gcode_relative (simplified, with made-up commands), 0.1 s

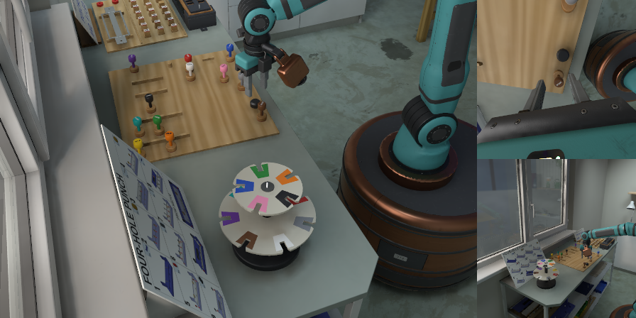R 623 -99 105, 0 1 -100, -94 -35 0, 46. Camera 1050 970 956, -23 -67 -70, -94 35 -2

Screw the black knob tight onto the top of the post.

G91 G1 X-1.1 Y-4.5 Z-9.0
